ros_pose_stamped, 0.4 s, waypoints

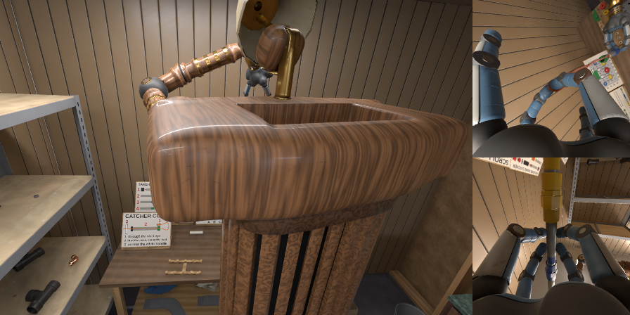R 584 -241 468, 49 87 0, -62 35 71, 30, tips 0 -25 178, 25 0 178, 0 25 178, -24 -1 178. L 589 -246 1003, 42 -61 -67, -85 -1 -52, 0, tips 0 8 163, 121 0 175, 0 -7 163, -121 0 174. Base. Camera -453 298 1127, 86 -33 -39, -33 -94 5
right_pose: {position: {x: 0.5844, y: -0.2408, z: 0.4682}, orientation: {x: -0.095, y: 0.700, z: 0.564, w: 0.428}}
right_gripper: {position: 0.0301}
right_thumb: {thumb_x: 0.0000, thumb_y: -0.0246, thumb_z: 0.1783}
right_index: {index_x: 0.0246, index_y: 0.0005, index_z: 0.1783}
right_middle: {middle_x: 0.0001, middle_y: 0.0251, middle_z: 0.1780}
right_ring: {ring_x: -0.0244, ring_y: -0.0005, ring_z: 0.1778}
left_pose: {position: {x: 0.5895, y: -0.2459, z: 1.0030}, orientation: {x: 0.584, y: -0.703, z: 0.404, w: 0.037}}
left_gripper: {position: 0.0000}
left_thumb: {thumb_x: 0.0000, thumb_y: 0.0076, thumb_z: 0.1630}
left_index: {index_x: 0.1214, index_y: -0.0003, index_z: 0.1748}
left_middle: {middle_x: -0.0001, middle_y: -0.0070, middle_z: 0.1627}
left_ring: {ring_x: -0.1206, ring_y: 0.0000, ring_z: 0.1742}
base: {forward: 0.0000, left: 0.0000, turn_left: 0.000}

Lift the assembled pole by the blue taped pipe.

right_pose: {position: {x: 0.5847, y: -0.2410, z: 0.4701}, orientation: {x: -0.095, y: 0.700, z: 0.563, w: 0.428}}
right_gripper: {position: 0.0148}
right_thumb: {thumb_x: 0.0010, thumb_y: -0.0157, thumb_z: 0.1742}
right_index: {index_x: 0.0126, index_y: -0.0074, index_z: 0.1723}
right_middle: {middle_x: -0.0055, middle_y: 0.0141, middle_z: 0.1729}
right_ring: {ring_x: -0.0144, ring_y: 0.0065, ring_z: 0.1728}
left_pose: {position: {x: 0.5810, y: -0.2457, z: 1.0046}, orientation: {x: 0.583, y: -0.702, z: 0.407, w: 0.037}}
left_thumb: {thumb_x: 0.0000, thumb_y: 0.0035, thumb_z: 0.1608}
left_index: {index_x: 0.1216, index_y: -0.0003, index_z: 0.1740}
left_middle: {middle_x: 0.0000, middle_y: -0.0022, middle_z: 0.1592}
left_ring: {ring_x: -0.1216, ring_y: 0.0000, ring_z: 0.1742}
base: {forward: -0.0001, left: -0.0001, turn_left: 0.000}
